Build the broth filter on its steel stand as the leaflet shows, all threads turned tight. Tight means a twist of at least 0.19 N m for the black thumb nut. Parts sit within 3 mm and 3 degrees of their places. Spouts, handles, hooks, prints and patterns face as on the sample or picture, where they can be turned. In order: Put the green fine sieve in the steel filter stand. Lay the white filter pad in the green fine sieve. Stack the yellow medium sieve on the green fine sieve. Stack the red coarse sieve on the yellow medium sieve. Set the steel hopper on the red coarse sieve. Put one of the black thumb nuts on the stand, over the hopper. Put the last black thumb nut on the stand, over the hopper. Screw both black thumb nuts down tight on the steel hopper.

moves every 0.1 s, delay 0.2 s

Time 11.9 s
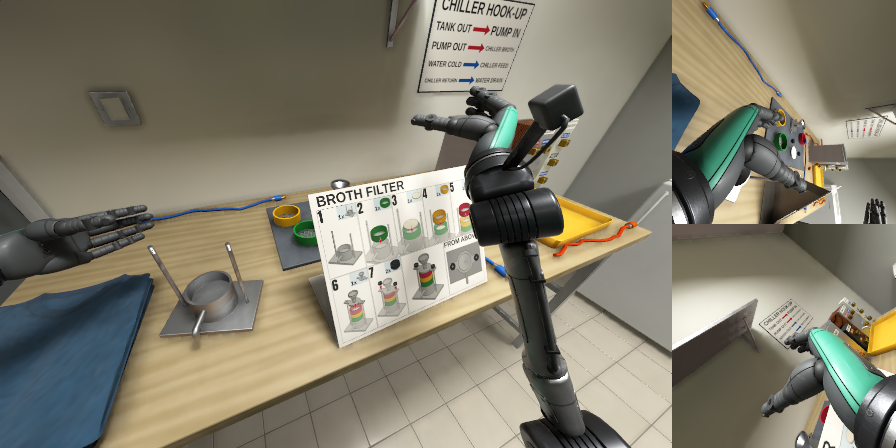C536 R546513353452483586587473542096t515488623i521606624m504606625r487607622l472604602e578598265 L415552328590490544536458417096t515512623i521394624m504394625r487393622l472396602e411600228

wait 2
Li501500500r500511501l500502501
Li502500500m501500500r500542494l502524507
Lm502500500r502563467l506554496
Lr503549448l507560467
Li501500500l504536455
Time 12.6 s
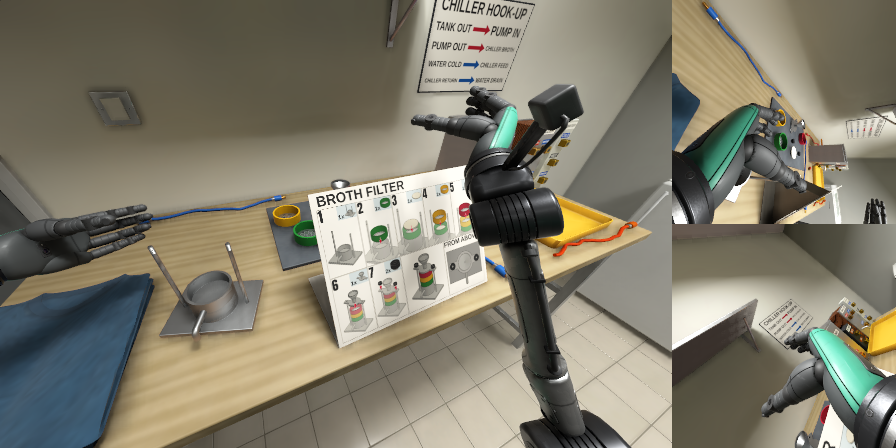C536 R545513353452483586587473542096t515488623i521606624m504606625r487607622l472604602e578598265 L415552328590490544536458417096t515512623i523395624m505394625r488440612l475426609e411600228

Ll501509467
Ll500499486
Lr500499495l501499494
hold
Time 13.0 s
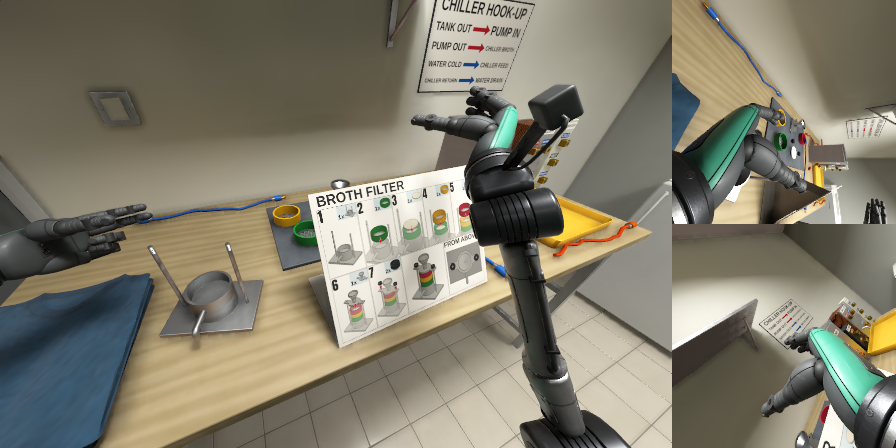C536 R545513353452483586587473543096t515488623i521606624m504606625r487607622l472604602e578598265 L415552328590490544536458417096t515512623i524395624m506394625r490461570l478462563e411600228

Ri501500500r500489501l500498501 Lr500500498
Ri502500500m501500500r500458494l502476507 Lr500500499
Rm502500500r502437467l506446496
Rm502500500r503452448l507440467
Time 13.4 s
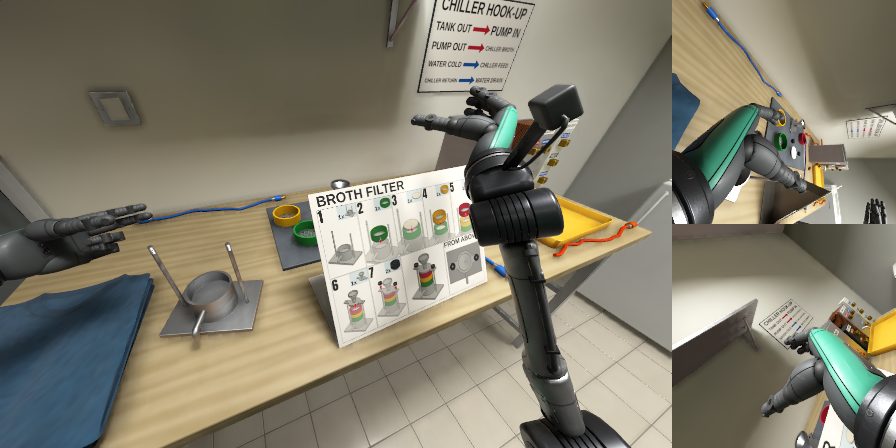C536 R545513353452483586587473543096t515488623i522605624m504606625r487588622l472596606e578598265 L415552328590490544536458417096t515512623i524395624m506394625r490460567l479461560e411600228

Ri501500500l504464455
Rl501491467
Rl500501488
Rr500500495l501500495
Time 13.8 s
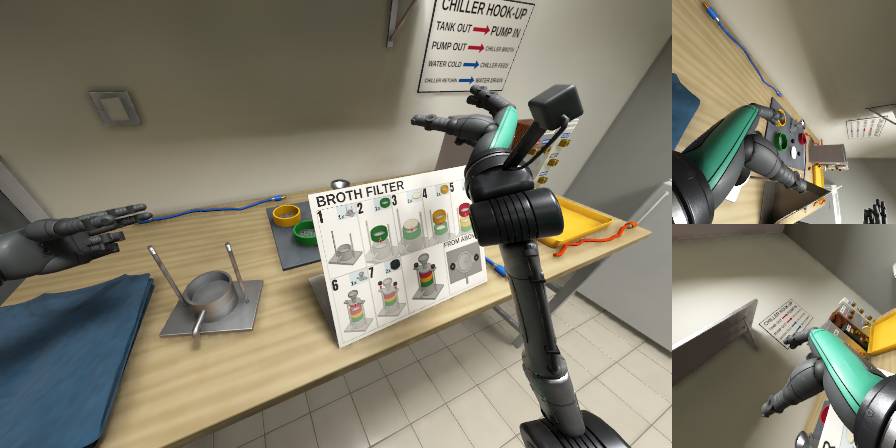C536 R545513353452483586587473543096t515488623i524605624m506606625r490540571l478538566e578598265 L415552328590490544536458417096t515512623i524395624m506394625r490460566l479461560e411600228

R500498499l501501496 L500498500
R500493499r500500498l501500498e500494499 L500493499e498493498
R500487499r500500499l500501499e500487497 L500487499e497486496
R500481498501500500500e500481495 L500482499501500500500e498480495
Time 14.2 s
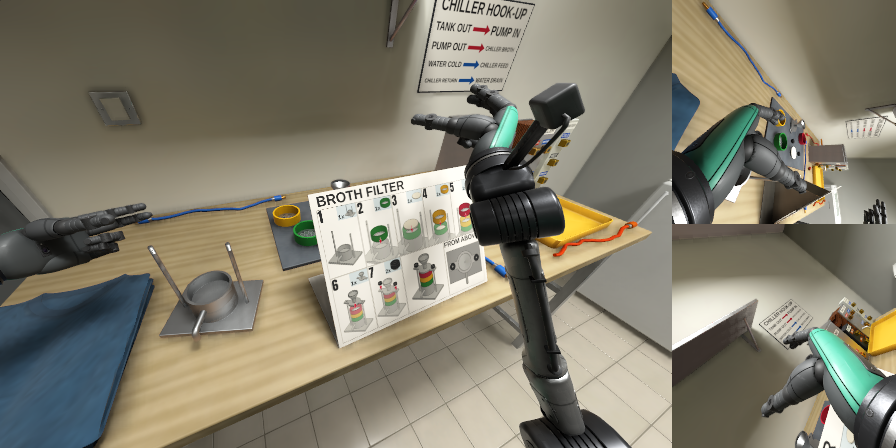C535 R545512353452483586587474543096t515488623i524605624m506606625r490540567l479539560e578598266 L414551329589490544536458417096t515512623i524395624m506394625r490460566l479461560e410600228

R501479498e500478496 L501479499e498477496
R501475499e499476499 L501474499e496475497
R500475500e499475500 L500474499e496475498
R499478500e499477498 L500478500e498476498
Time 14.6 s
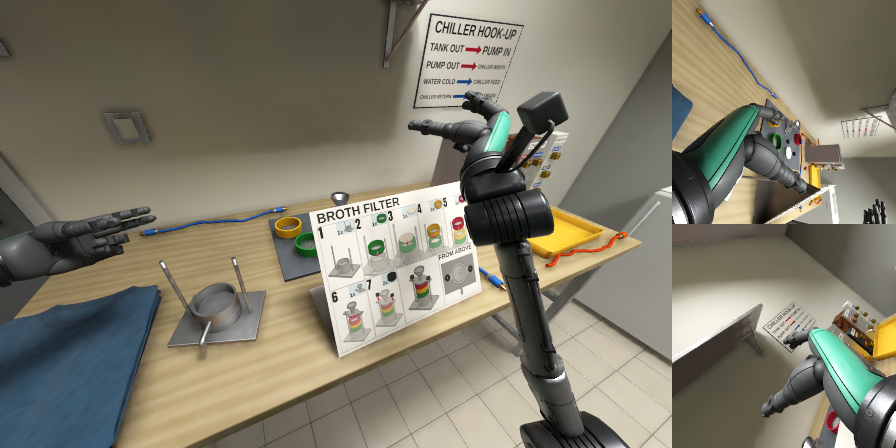C533 R545512356452482586587473542096t515488623i524605624m506606625r490540566l479539560e578598269 L414551332589490543536459416096t515512623i524395624m506394625r490460566l479461560e408600230

R500480500e499478496 L500480500e500477498
R501480500e500478496 L500480500e500477498
R501479500e500477497 L500479500e499477498
R500481501e500478497 L500481500e500478498
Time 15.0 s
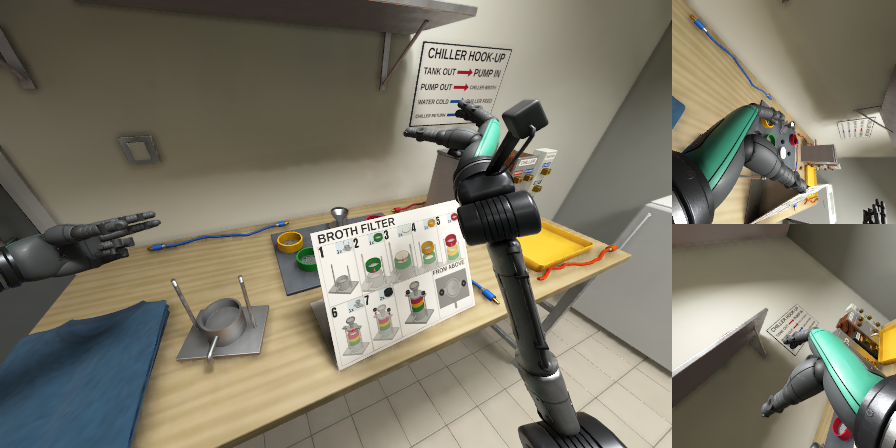C532 R545512360452482586586473542096t515488623i524605624m506606625r490540566l479539560e577598272 L414551335589490543536459416096t515512623i524395624m506394625r490460566l479461560e407600233

R500482501e500479496 L500482500e500478497
R500481500e500479497 L500481501e499478498
R500480500e499479497 L500481500e499478498
R499480500e499479497 L500480500e500478498
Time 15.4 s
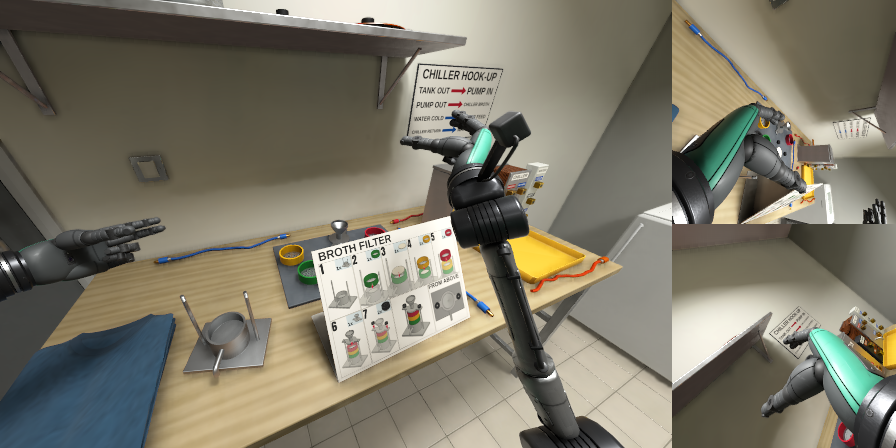C530 R544513363452482586587473542096t515488623i524605624m506606625r490540566l479539560e577599273 L413552338589490544536459416096t515512623i524395624m506394625r490460566l479461560e407600234

R499480500e500478497 L500480500e500477499
R500481501e500478497 L500480500e500477499
R501482501e500479497 L500481500e500478498
R500481500e500479498 L500481500e499478498
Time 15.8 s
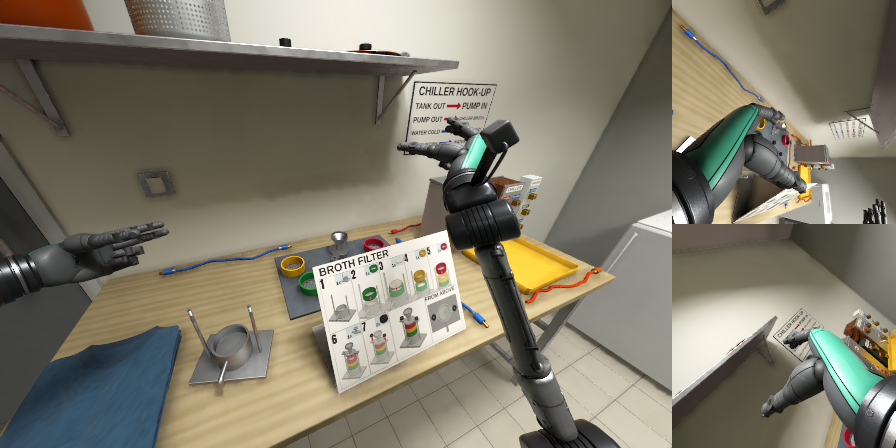C529 R544514365452482586586473542096t515488623i524605624m506606625r490540566l479539560e576599274 L413553341589490544536459416096t515512623i524395624m506394625r490460566l479461560e406600236

R500480500e500479499 L500481500e499478499
R500480500e500479499 L500480501e499478499
R500481500499500500500e500479498 L500481501e499478499
R500483501e500480497 L500482500499500500500e500479498
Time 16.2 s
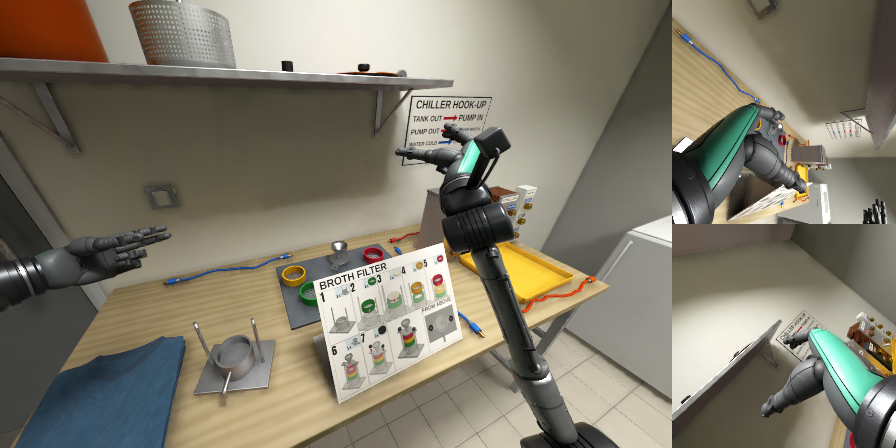C528 R544515367452482586586473542096t515488623i524605624m506606625r490540566l479539560e576599275 L413554342589490544536459416096t515512623i524395624m506394625r490460566l479461560e406600237

R500486501e500482494 L500486500e501480496
R500491500e500487494 L500491500e501486496
R500496500 Le500493497
hold
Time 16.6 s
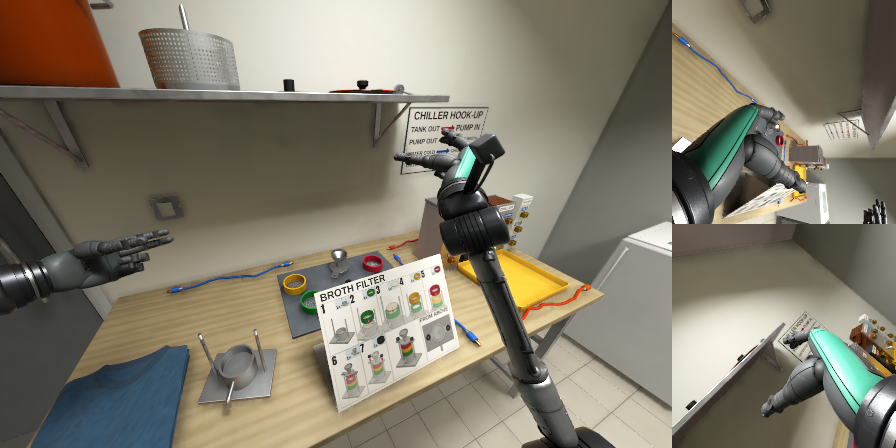C528 R543518368452483586586473543096t515488623i524605624m506606625r490540566l479539560e576600274 L413557343589491544536458417096t515512623i524395624m506394625r490460566l479461560e406600236

hold
hold
hold
hold
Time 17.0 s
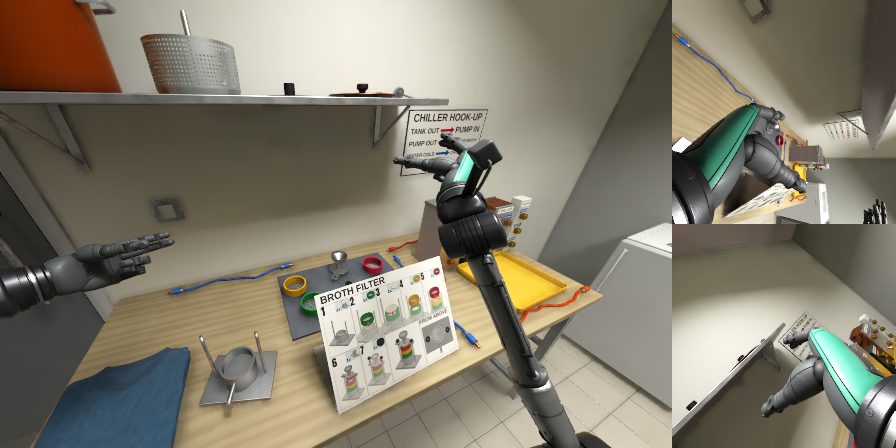C528 R543518368452483586586474543096t515488623i524605624m506606625r490540566l479539560e576600274 L413557343589491544536458417096t515512623i524395624m506394625r490460566l479461560e406600236

R498498499
R491497500500498500500e502496505
R482495501499495499500e506492510
R473495502498493498500e508488514
R464495502497491497500e509484518
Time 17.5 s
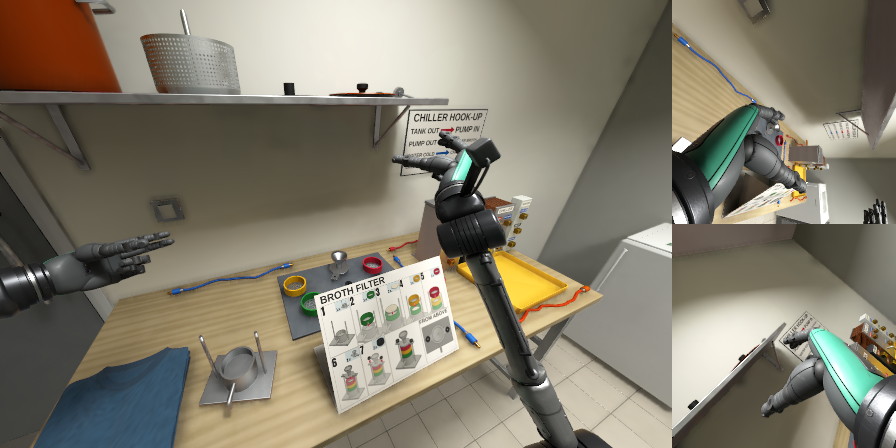C528 R541517368451483585586474544096t515488623i524605624m506606625r490540566l479539560e577599276 L412557343589490544536458417096t515512623i524395624m506394625r490460566l479461560e405600236

R458497501496490495500e512478521
R455501500494490494500e515473523
R455508501492491492500e517469523
R459515502490493490500e519464522
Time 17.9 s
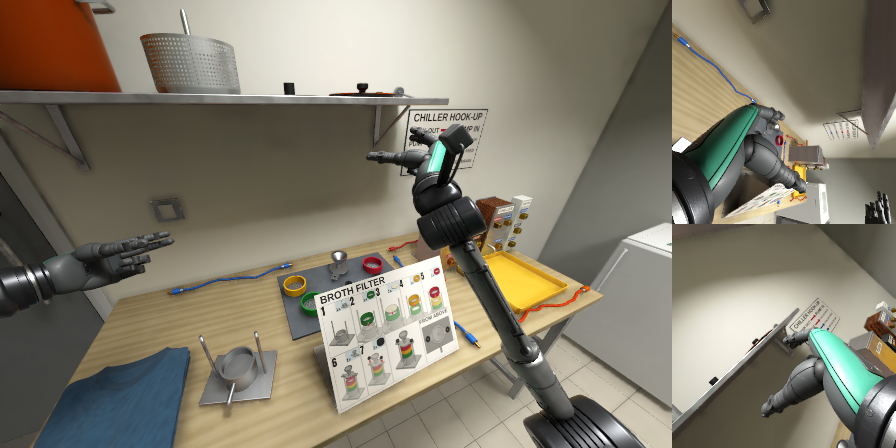C528 R524517368439491579577472557096t515488623i524605624m506606625r490540566l479539560e581590285 L413557343589490544536458417096t515512623i524395624m506394625r490460566l479461560e405600236

R468523504488496488500e521460520
R480529507487499486500e523457517
R496535512486503485500e524455512
R514538515485509486500e524454507
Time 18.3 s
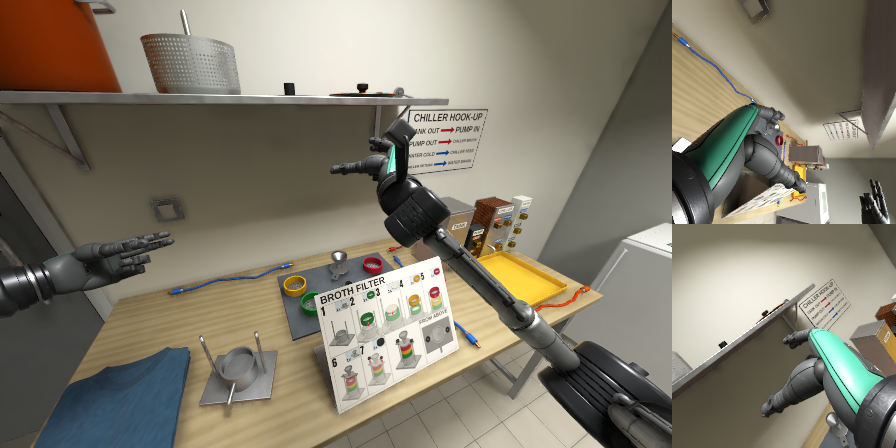C528 R508526369434512574568470567096t515488623i524605624m506606625r490540566l479539560e589574293 L413557343589490544536458417096t515512623i524395624m506394625r490460566l479461560e406600236

R532538517484514487500e524453502
R548537517485517487500e524457496
R562533515486520489500e523461491
R572528511487523491500e521465488
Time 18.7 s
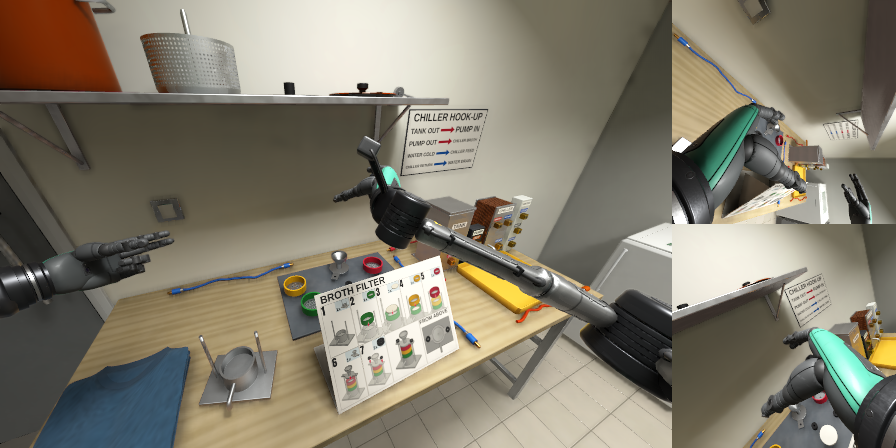C528 R518543376451541577573471562096t515488623i524605624m506606625r490540566l479539560e600555294 L413557343589490544536458417096t515512623i524395624m506394625r490460566l479461560e405600236

R577523507488525493500e521468485
R577519501489524495500e518473484
R574515495490523496500e516480484
R567512491491522498500e513485484 Le500499501
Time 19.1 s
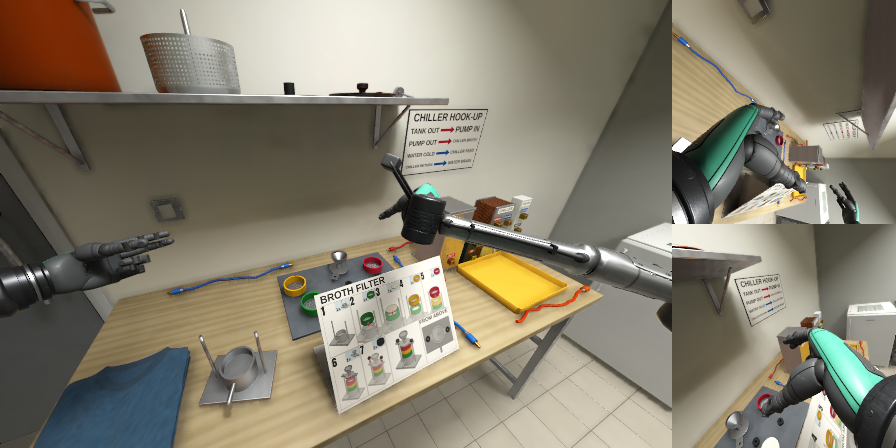C528 R551556381484559579587470539096t515488623i524605624m506606625r490540566l479539560e609541288 L412557343589490544536458417096t515512623i524395624m506394625r490460566l479461560e405600236

R558509489493520499500e510487486
R546508488495516499500e509492488
R534506490496512499500e506495491
R522503493497508500500e504495494
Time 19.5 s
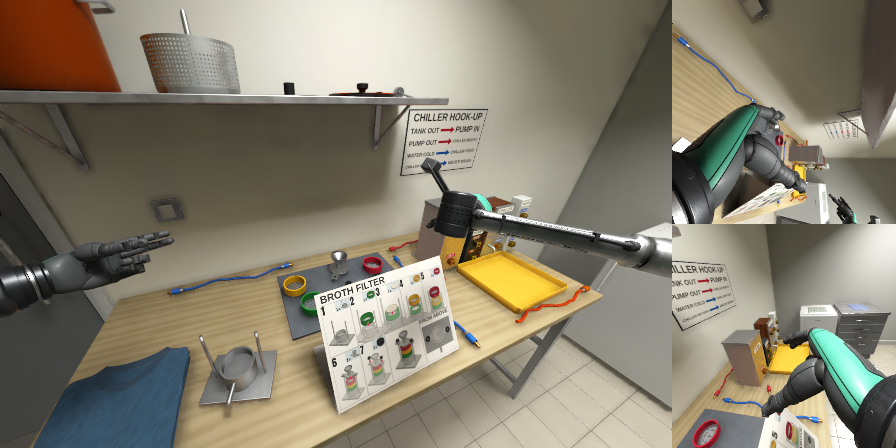C528 R580561376510568573595471514096t515488623i524605624m506606625r490540566l479539560e614536281 L412557343589491544536458417096t515512623i524395624m506394625r490460566l479461560e405600236

R511503496e502500497 L500501500
R502499499500501500500e500500500
Re499498501
hold
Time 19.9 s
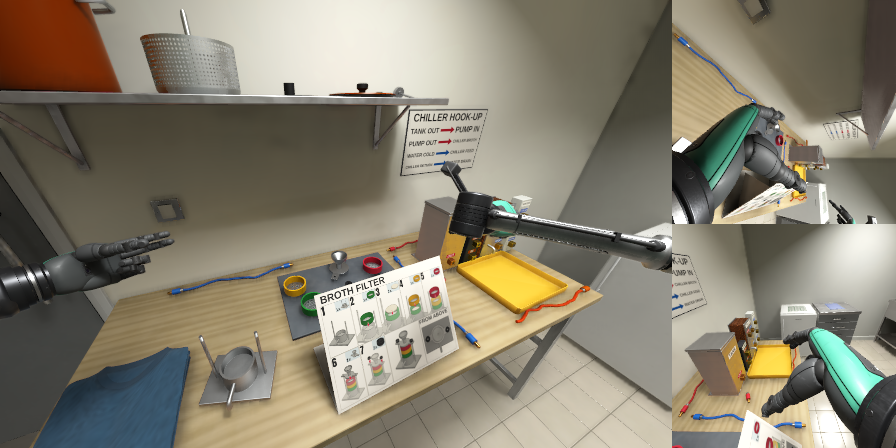C528 R588563373517570569596472506096t515488623i524605624m506606625r490540566l479539560e616535279 L413557343589490544536458417096t515512623i524395624m506394625r490460566l479461560e406600236

hold
B500499502
B500495510
B501489522
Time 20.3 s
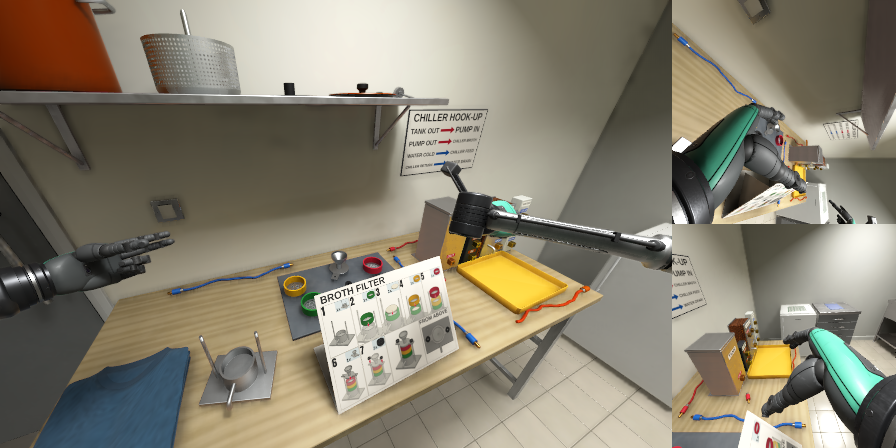C528 R588563373517570570596471506096t515488623i524605624m506606625r490540566l479539560e616535279 L413557343589490544536458417096t515512623i524395624m506394625r490460566l479461560e406600236

B501483535
B502478546
B502473555
B503469563
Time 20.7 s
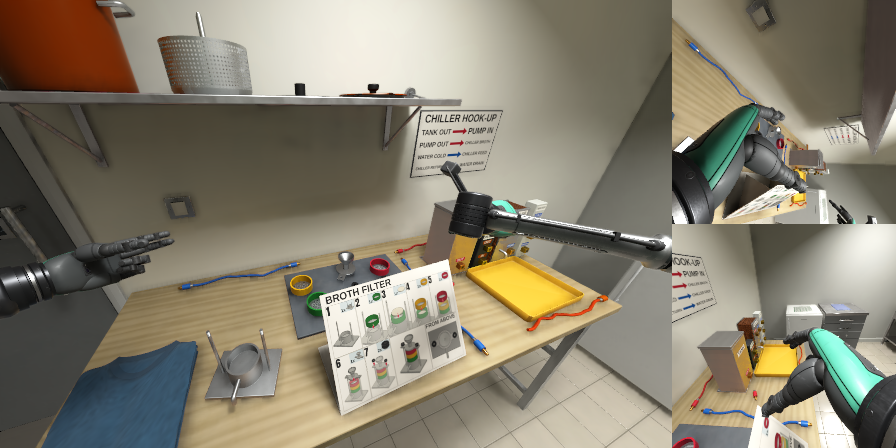C528 R588563373517570570596471506096t515488623i524605624m506606625r490540566l479539560e617535282 L413557343589490544536458417096t515512623i524395624m506394625r490460566l479461560e408600235

B504466570
B504464574
B504463577
B504463577
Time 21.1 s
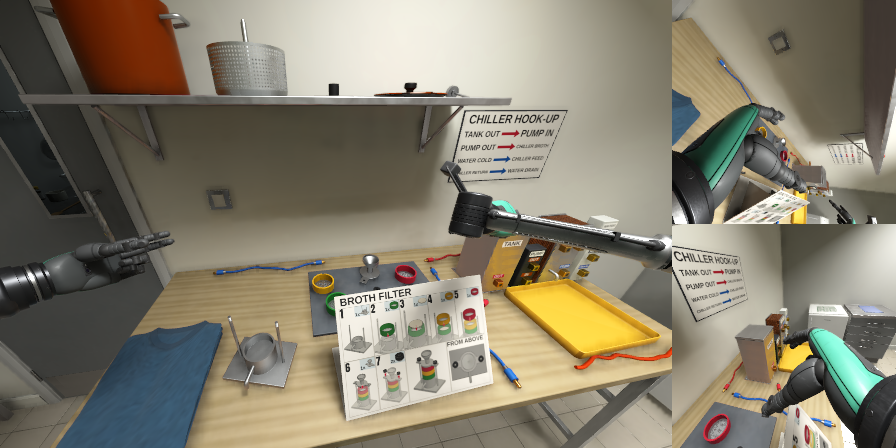C528 R588563373517570570596471506096t515488623i524605624m506606625r490540566l479539560e616535283 L413557343589490544536458417096t515512623i524395624m506394625r490460566l479461560e407600234

B505464576
B504466571
B503469566
B502472558
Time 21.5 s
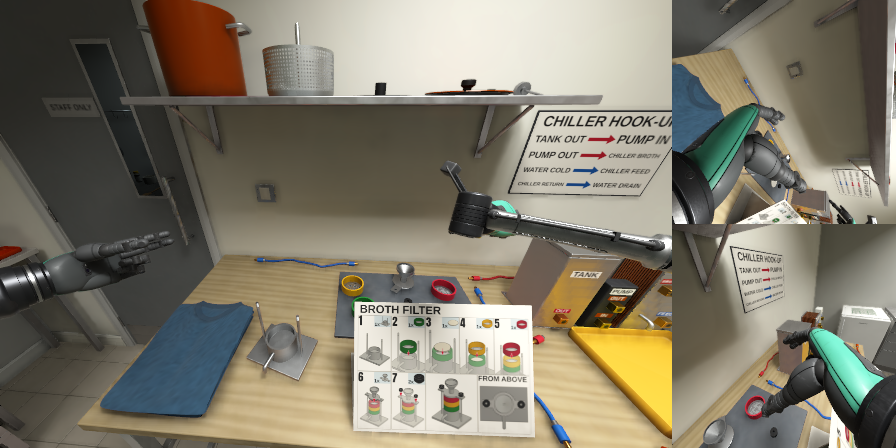C528 R588563373517570570596472506096t515488623i524605624m506606625r490540566l479539560e616535283 L412557343589491544536458417096t515512623i524395624m506394625r490460566l479461560e407600234

B502476549
B502481538
B501487527
B500494514
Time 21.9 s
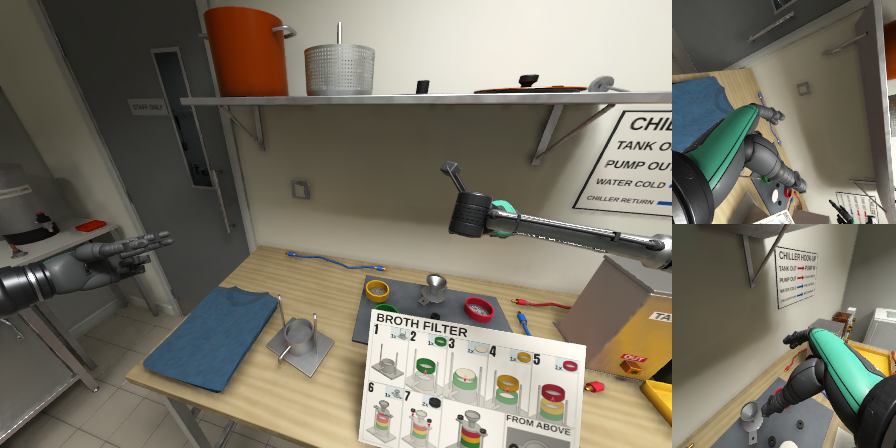C528 R588563373517570570596472506096t515488623i524605624m506606625r490540566l479539560e615535281 L412557343589491544536458417096t515512623i524395624m506394625r490460566l479461560e406600235

hold
B500500501
B500498503
B500497505
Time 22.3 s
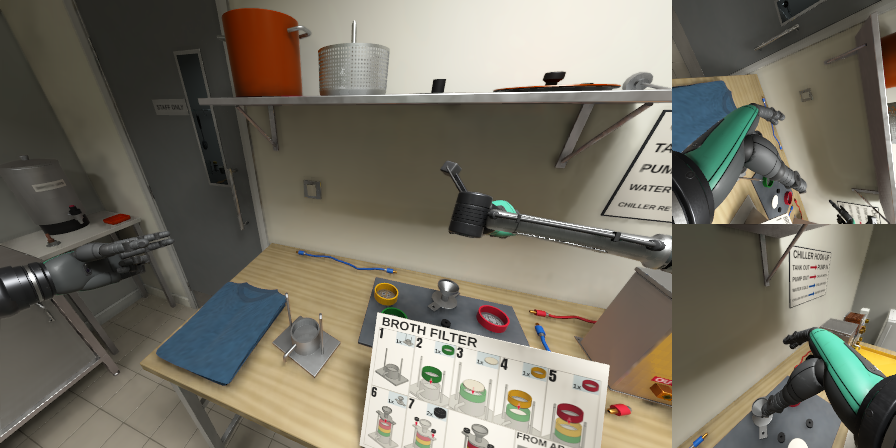C528 R588563373517570569596472506096t515488623i524605624m506606625r490540566l479539560e615535279 L413557343589491544536458417096t515512623i524395624m506394625r490460566l479461560e405600236

B500497506
R503501501 B501496507
B501495508
B500495510
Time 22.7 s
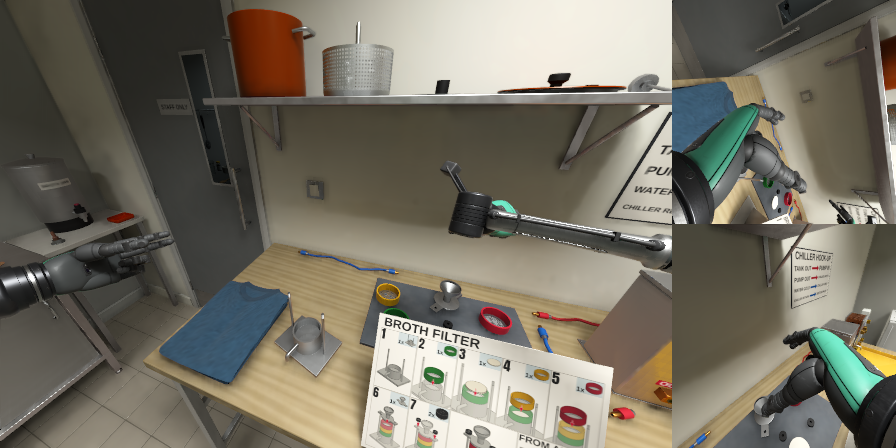C528 R588563373517570570596472506096t515488623i524605624m506606625r490540566l479539560e615535280 L412557343589491544536458417096t515512623i524395624m506394625r490460566l479461560e406600236

B500495512
B500494513
B500494513
B500493514
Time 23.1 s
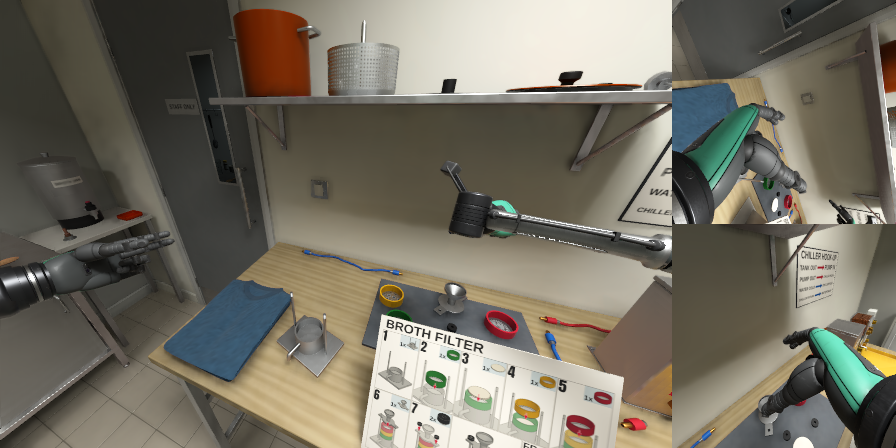C528 R588563373517570570596471506096t515488623i524605624m506606625r490540566l479539560e616535280 L413557343589490544536458417096t515512623i524395624m506394625r490460566l479461560e406600236

B501492515
B501492517
B501492517
B500492517
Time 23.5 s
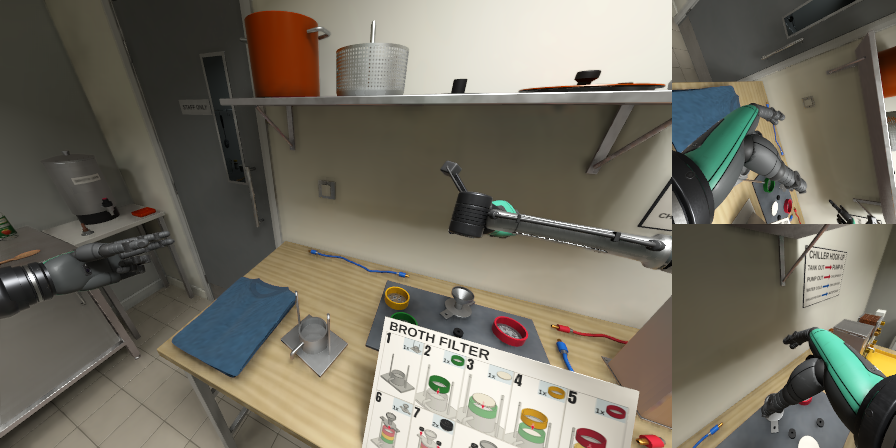C528 R588563373517570570596471506096t515488623i524605624m506606625r490540566l479539560e616535280 L413557343589490544536458417096t515512623i524395624m506394625r490460566l479461560e406600236

B500492517
B500492518
B501491518
B501491518
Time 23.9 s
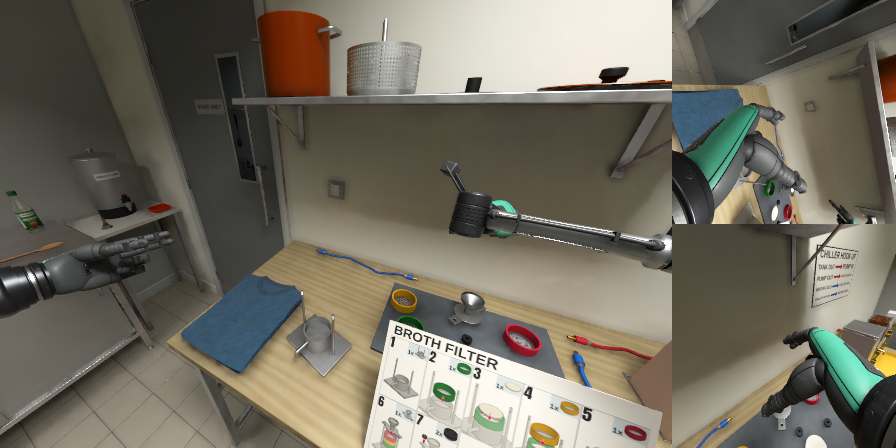C528 R588563373517570570596471506096t515488623i524605624m506606625r490540566l479539560e616535280 L413557343589490544536458417096t515512623i524395624m506394625r490460566l479461560e406600236

B501491517
B500492517
B500492517
B500492516
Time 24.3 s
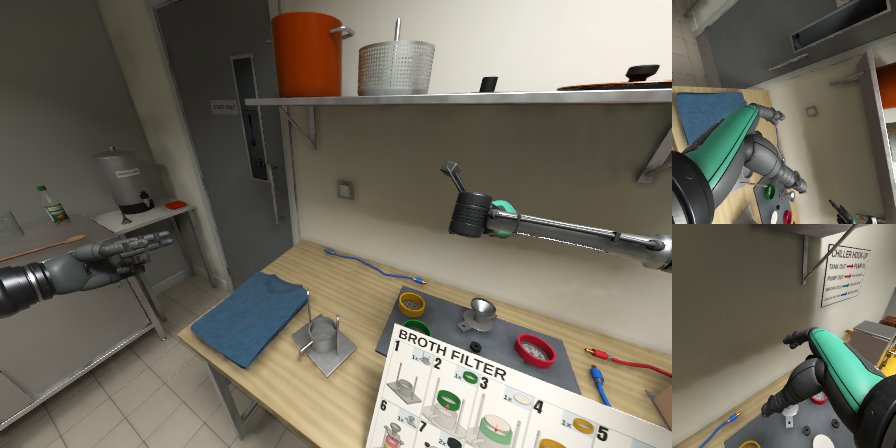C528 R588563373517570570596471506096t515488623i524605624m506606625r490540566l479539560e616535280 L413557343589491544536458417096t515512623i524395624m506394625r490460566l479461560e406600235

B501493515
B501493514
B500493513
B500494512
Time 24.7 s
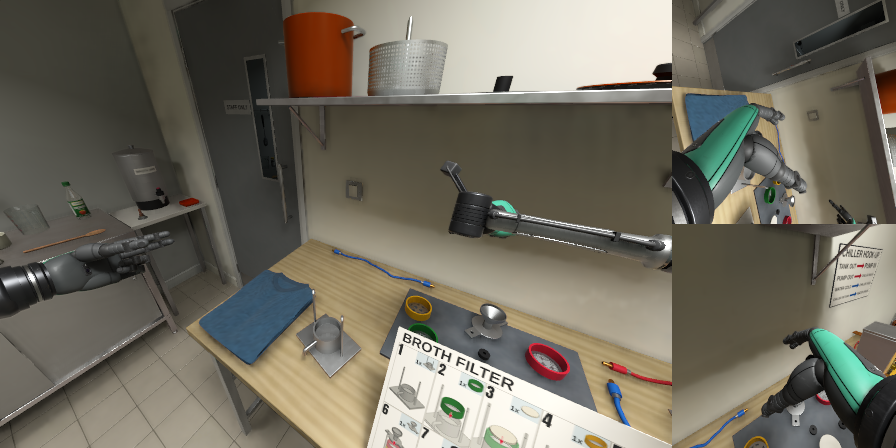C528 R588563373517570570596471506096t515488623i524605624m506606625r490540566l479539560e616535280 L413557343589490544536458417096t515512623i524395624m506394625r490460566l479461560e406600236

B500495512
B500495510
B500496509
B501497507
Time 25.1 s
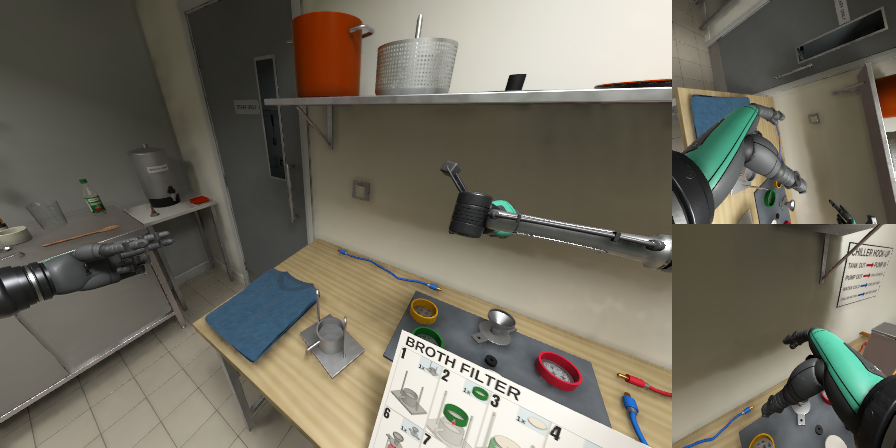C528 R588563373517570570596471506096t515488623i524605624m506606625r490540566l479539560e616535280 L413557343589491544536458417096t515512623i524395624m506394625r490460566l479461560e406600236

B500497506
B500498504
hold
B500499501
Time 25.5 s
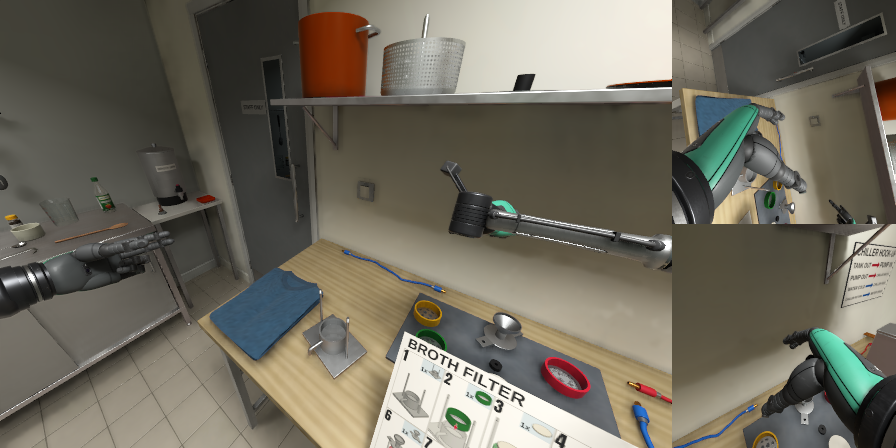C528 R588563373517570570596471506096t515488623i524605624m506606625r490540566l479539560e616535279 L413557343589491544536458417096t515512623i524395624m506394625r490460566l479461560e406600236

hold
hold
hold
hold
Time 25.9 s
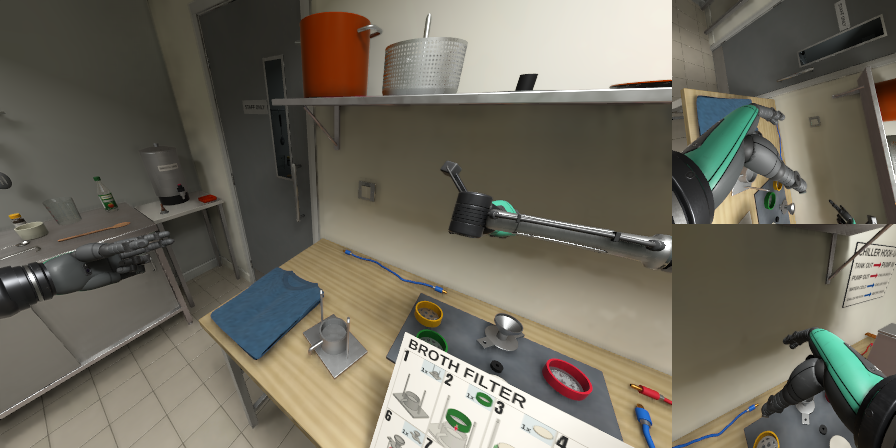C528 R588563373517570570596471506096t515488623i524605624m506606625r490540566l479539560e616535279 L413557343589490544536458417096t515512623i524395624m506394625r490460566l479461560e406600236

hold
hold
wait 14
R497507498496502502500t500501500m500499500 L501503499503501504500
R494516496492504504500 L502506498505502508500
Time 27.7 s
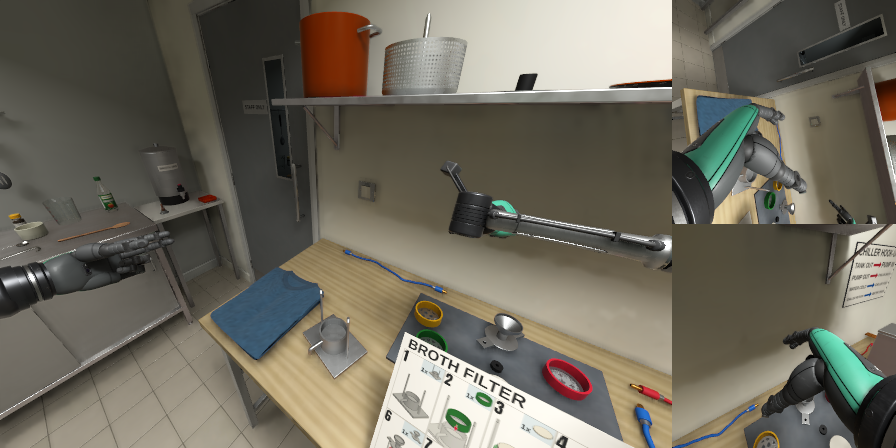C528 R588563373517570570596471506096t515488623i524605624m506606625r490540566l479539560e616535279 L413557343589490544536458417096t515512623i524395624m506394625r490460566l479461560e406600236

R492524494488506505500 L502510498508503512500
R490528493485507506500 L503511498510504514500
R489531492484507507500 L503512497510504515500
R489531492484507507500 L504512497510504516500
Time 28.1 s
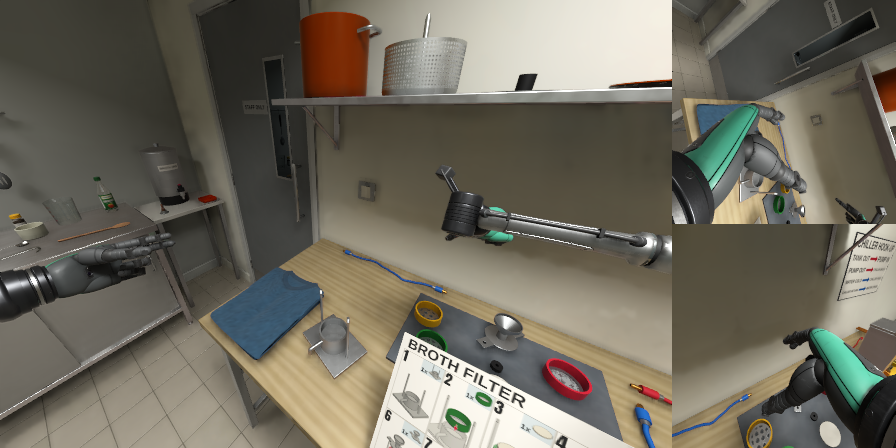C528 R585571371517579558597478503096t515489623i524605624m506606625r490540566l479539560e612536284 L413560342592499540538471412096t515512623i524395624m506394625r490460566l479461560e407601235

R490531492484507507500e487501514 L504513497510504516500
R490532492484507508500e487502514 L504513496510505515500
R490531493484508508500 L504512496511505515500
R490532492483508507500 L504512497511504516500
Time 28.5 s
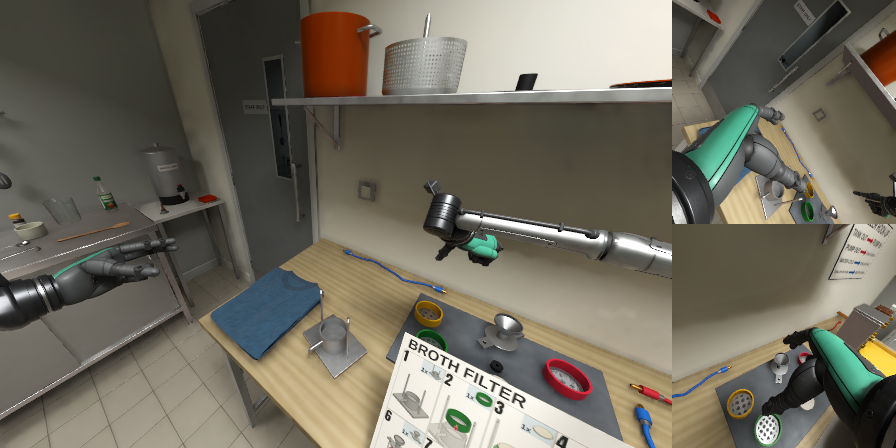C528 R581585367513592536599488496096t515489623i524605624m506605625r490540566l479539560e607537290 L415567341592515535536493407096t515512623i524395624m506394625r490460566l479461560e408602233

R490532493484507507500 L505513497510504516500
R491531493485506507500 L505513496510504515500
R492526494487505506500 L505512496511504515500
R494519495490504504500 L504512496511504516500
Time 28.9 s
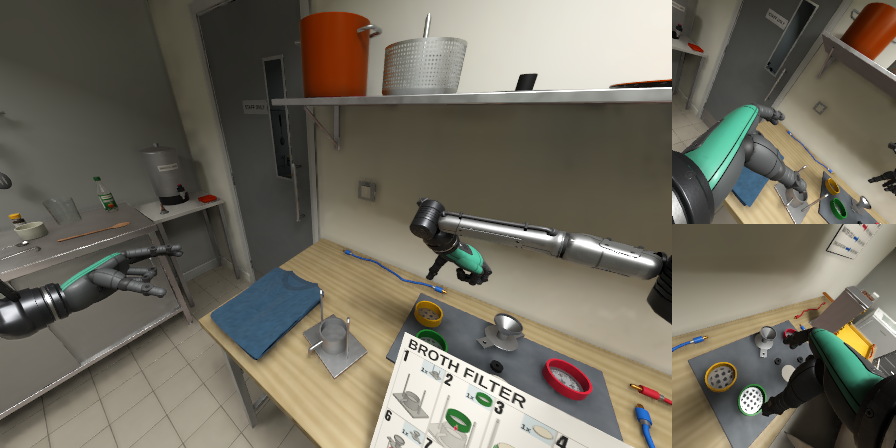C528 R576600362505599512599497486096t515489623i524605624m506605625r490540566l479539560e600542296 L417573339589531532529516406096t515512623i524395624m506394625r490460566l479461560e409603232

R497510497495503502500 L504512496510505516500
L505512496510505515500
L505512495510504515500
L505513495511504516500
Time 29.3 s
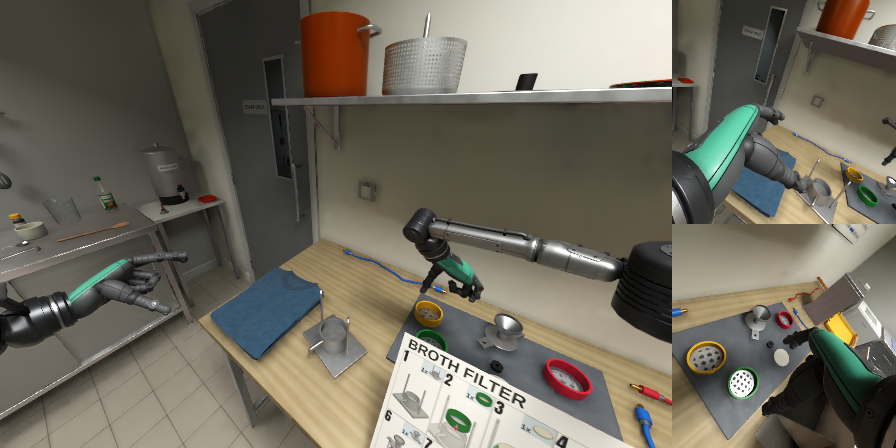C528 R574607360500600500598500481096t515489623i524605624m506605625r490540566l479539560e597544298 L419579337582546533516536408096t515512623i524395624m506394625r490460566l479461560e411604230

L505513496511504516500
L506513496510504515500
L505513496510504515500
L505513496510505516500
